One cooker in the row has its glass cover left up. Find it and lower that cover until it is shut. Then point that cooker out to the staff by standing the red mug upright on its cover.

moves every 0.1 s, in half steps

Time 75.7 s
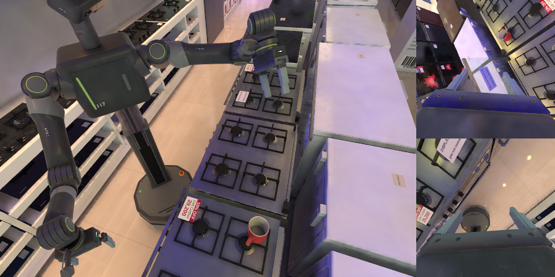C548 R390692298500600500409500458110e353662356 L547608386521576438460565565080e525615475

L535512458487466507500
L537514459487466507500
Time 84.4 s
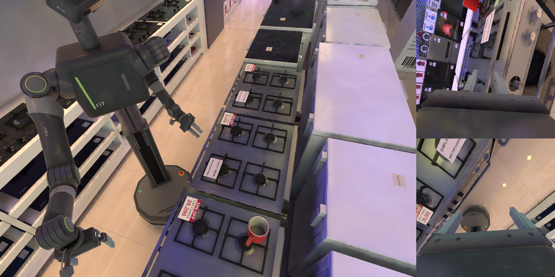C548 R389691298500600500409500458110e353661356 L471728460568539438451587501034e395660535

L495462450493510535500
L499464440490512532500
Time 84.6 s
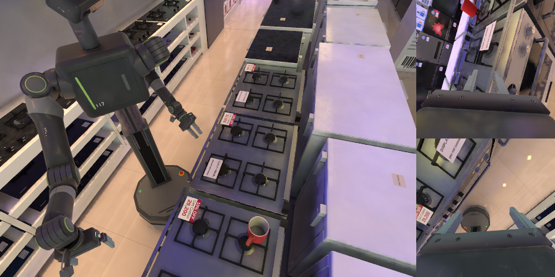C548 R389692298500600500409500458110e353661356 L470724454559546434440580501034e396659536

L504468435489510530516
L510472425487510530500
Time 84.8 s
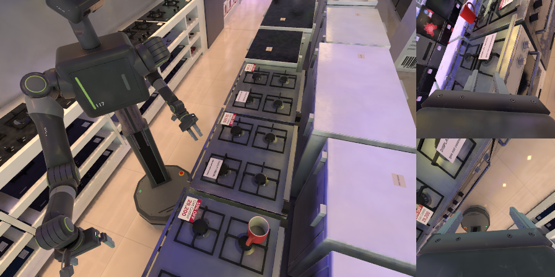C548 R389691298500600500409500458110e353661356 L471720446552549430431572500034e400661536

L515476415486512533531
L523480407487512530500
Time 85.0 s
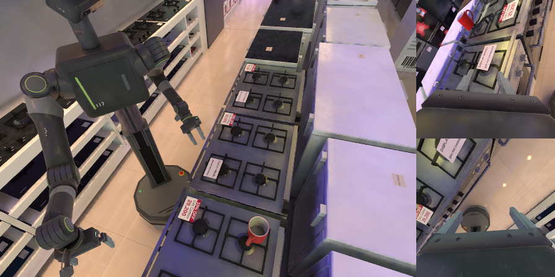C548 R389691298500600500409500458110e353661356 L473718436542551425422563500061e408667536

L533484403489510528526
L539488403488506524500
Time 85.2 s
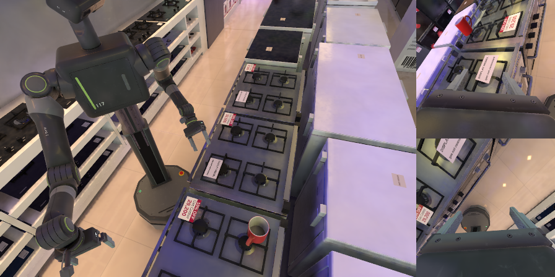C548 R390691298500600500409500458110e353661356 L477716424534551421416555500080e420674532

L544490406491504521516
L546490407492502518500
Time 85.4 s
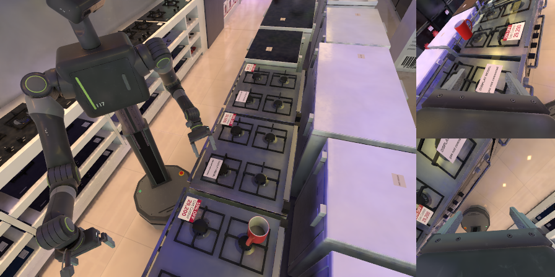C548 R390691298500600500409500458110e353661356 L483715413529551419412548499095e432681526

L551490410494500518516
L554490412496498517500
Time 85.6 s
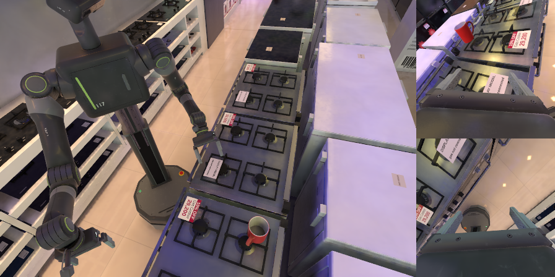C548 R390691298500600500409500458110e353661356 L489715403525552418409541498110e443685518

L554490414498498515500
L556490413500496515500
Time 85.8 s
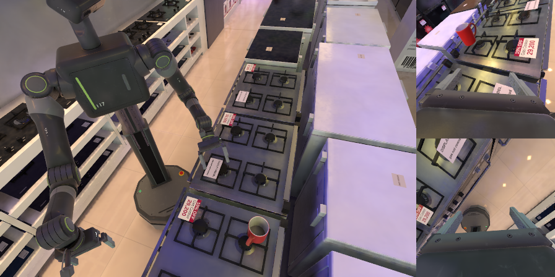C548 R390691298500600500409500458110e353662356 L495714393523553418407536496110e453688509

L556490413500496516500
L554490414501494518500
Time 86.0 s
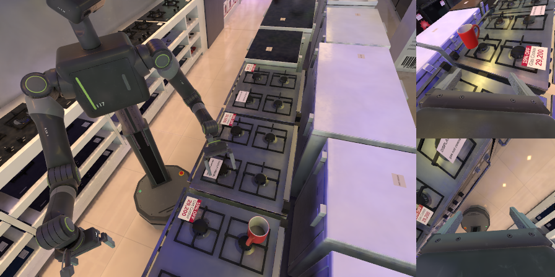C548 R390691298500600500409500458110e353662356 L502713383521554419404529495110e462690499

L555490416503494518500
L555490416502494516500
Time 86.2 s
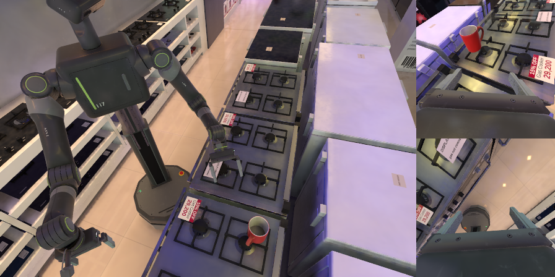C548 R390691298500600500409500458110e353662356 L509712373519556420403522493110e469690488

L554490414502494516500
L552488414505494517500
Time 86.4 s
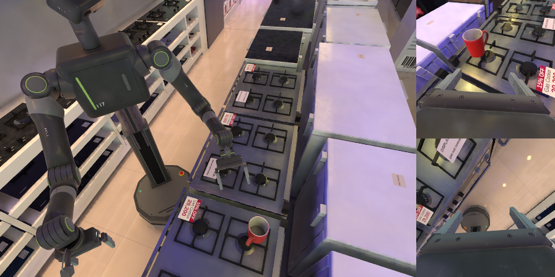C548 R390691298500600500409500458110e353662356 L515711363517558421402515491110e475688477

L552486414505494517500
L553488416502494516500
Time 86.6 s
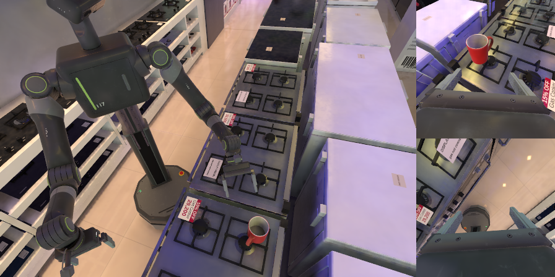C548 R390691298500600500409500458110e353662356 L521710353514561422401509489110e481685466

L550488421502492516500
L538488439503494512500
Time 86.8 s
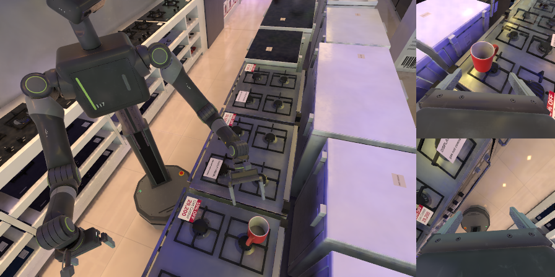C548 R390692298500600500409500458110e353662356 L527709345513562423401503486110e485681455

L524490459502496508500
L511494480
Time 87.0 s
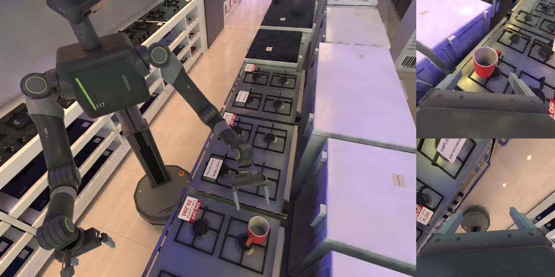C548 R390692298500600500409500458110e353662357 L530708341512563423401500485110e487677449

L501496496500498500500
hold
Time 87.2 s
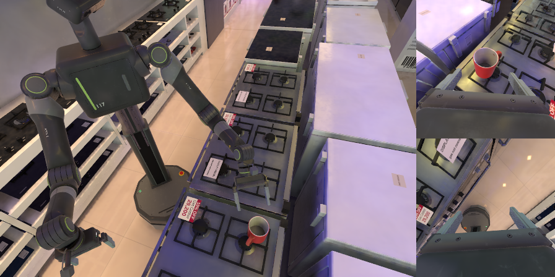C548 R390691298500600500409500458110e353662357 L530708340512563423401500484110e487677447

hold
hold
hold
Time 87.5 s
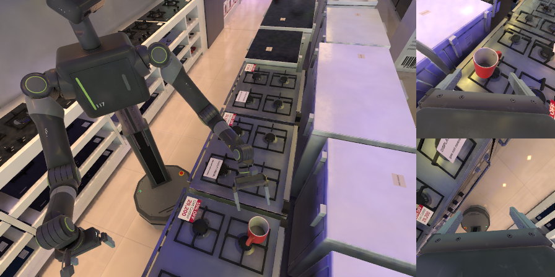C548 R390691298500600500409500458110e353662356 L530709340512563423401500484110e487677447

hold
L496496501
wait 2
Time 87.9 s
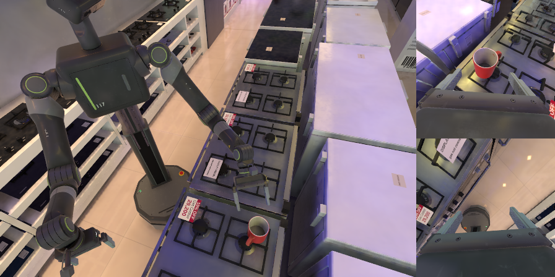C548 R390691298500600500409500458110e353662356 L529708340512563423401500484110e487677447

L498508486500498500500
L502524468500496500500
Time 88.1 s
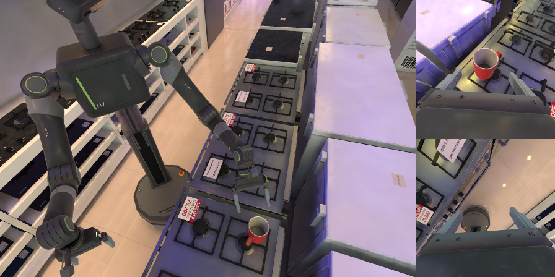C548 R390691298500600500409500458110e353662356 L530710338513563423401500483110e486677446

L506538451500492500500
L509546438500490500500
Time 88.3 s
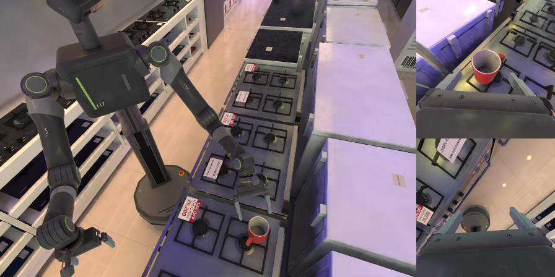C548 R390691298500600500409500458110e353662356 L531715332515563424402500480110e485675439

L508544442500492500500
L507534455500492500460
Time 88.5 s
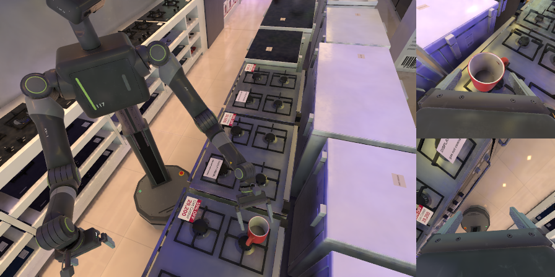C548 R390692297500600500409500458110e353662356 L532721325517563424403499477110e484670430

L505524470500494500460
L503516481499496498460
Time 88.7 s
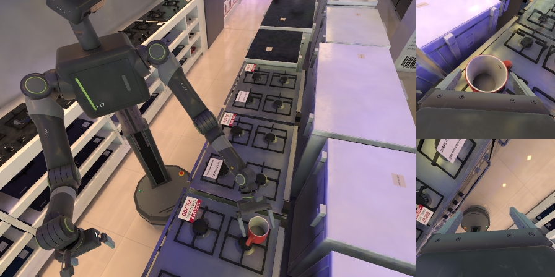C548 R390692298500600500409500458110e353662357 L533724321519563424403499476106e484664422

L500506494
L497498503502498499460
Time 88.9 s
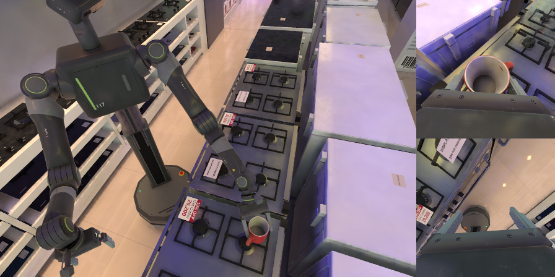C548 R390691298500600500409500458110e353662357 L534725320520563425403500475079e484659417

L494494508502498499460
L494492508500500500490
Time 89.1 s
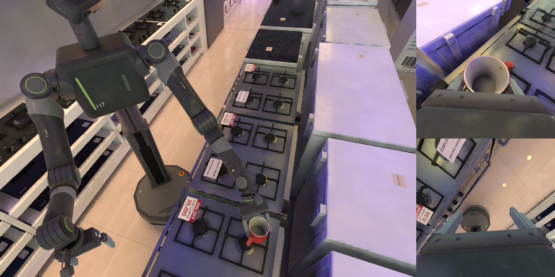C548 R390692298500600500409500458110e353662357 L534725320520563425403500474078e484659416

L494492508500500500490
L494490508500500500490
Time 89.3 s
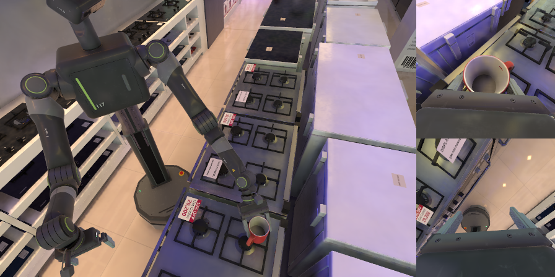C548 R390691298500600500409500458110e353662357 L534725320520563425403500474078e484659416

L493474506
L493456506
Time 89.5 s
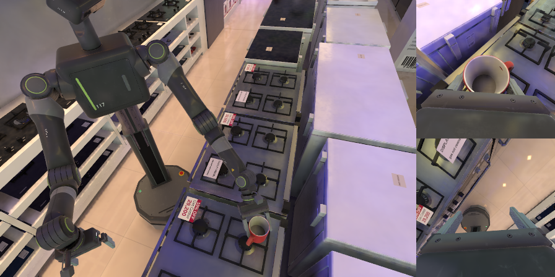C548 R390692298500600500409500458110e353662357 L534722320520563425403500475078e484661418

L494450508
L494456510
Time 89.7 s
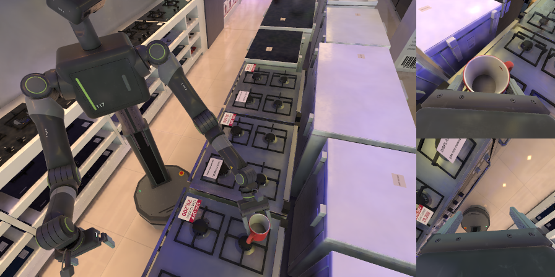C548 R390691298500600500409500458110e353662357 L534717321520563425403500474078e484664422

L495470505
hold
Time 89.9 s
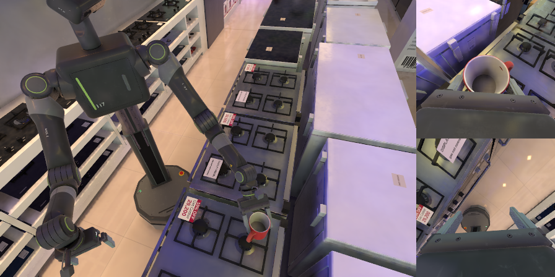C548 R390691298500600500409500458110e353662357 L534716321520563425403500475078e484665424

hold
hold
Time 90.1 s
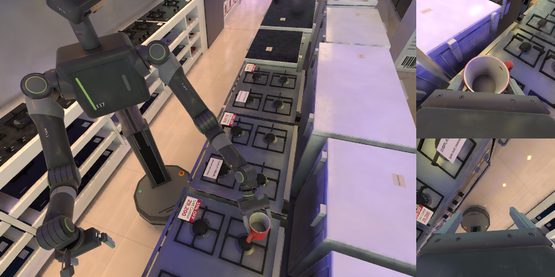C548 R390692298500600500409500458110e353662357 L534716321520563425403500475078e484665424

hold
hold
L493492506
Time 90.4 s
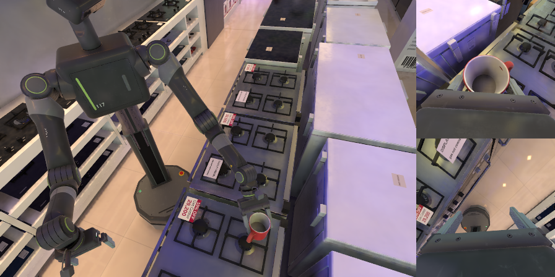C548 R390691298500600500409500458110e353662357 L534716321520563425403500475078e484665424

L491490506
L493492506
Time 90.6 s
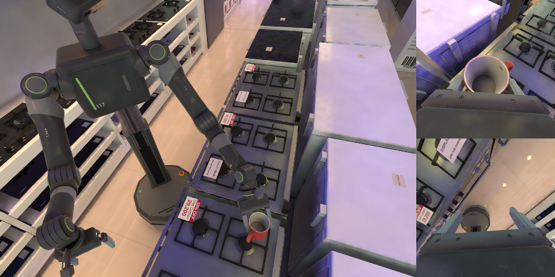C548 R390691298500600500409500458110e353662357 L533715321520563425403500475078e484666424

hold
hold
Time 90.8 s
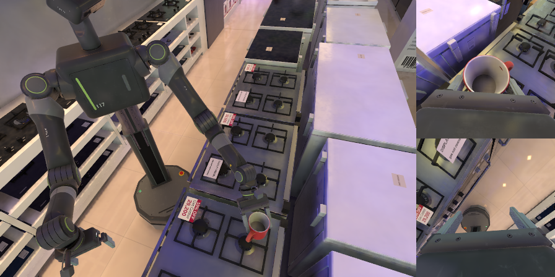C548 R390692298500600500409500458110e353662357 L533715321520563425403500475078e484666424

L498492507
L498490525
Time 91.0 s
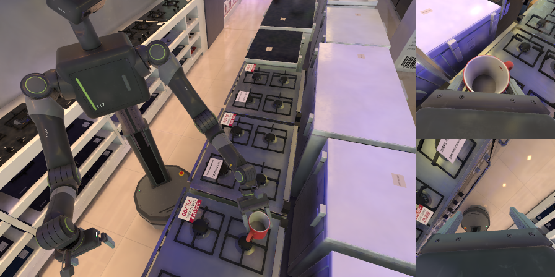C548 R390692298500600500409500458110e353662357 L533715322520563425403500475078e484666425

L502488549
L507488575498502501500
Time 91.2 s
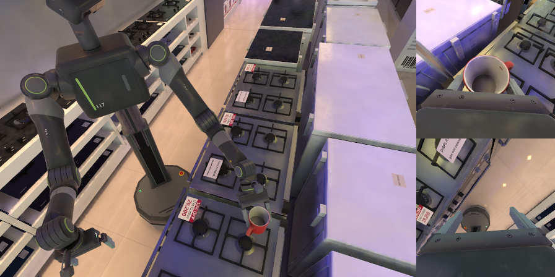C548 R390692298500600500409500458110e353662357 L534714328520563425403500475078e485670431

L508486593
L510488603500502500500
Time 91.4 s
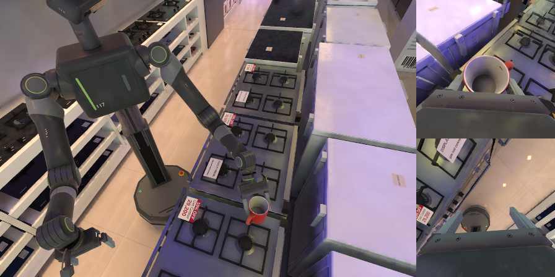C548 R390691298500600500409500458110e353662357 L535713339519563425403500475078e486675441

L512490602500504500500
L512494602
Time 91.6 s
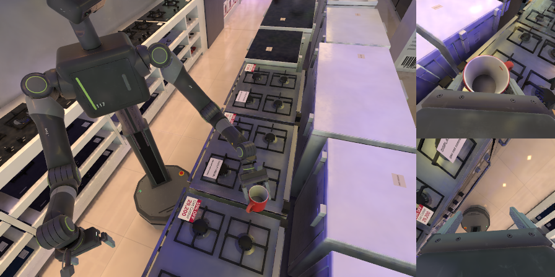C548 R390691298500600500409500458110e353662357 L537712350518563425403500477078e489677453

L511494605500502500500
L511494605500504500500
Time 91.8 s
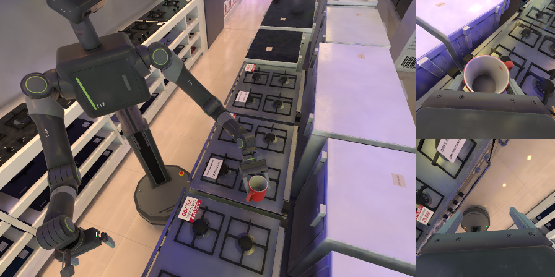C548 R390691298500600500409500458110e353662356 L538712362517563425403500478078e491678465

L513496604
L513498604498502499500
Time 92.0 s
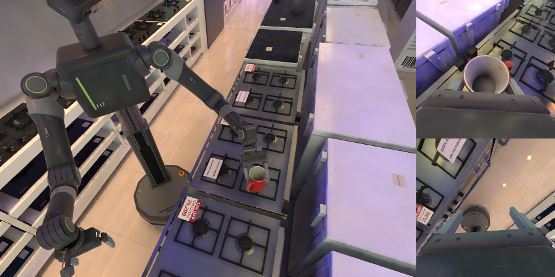C548 R390691298500600500409500458110e353662356 L540712374516563424402500479078e493677476

L511500605
L511504605500502500500
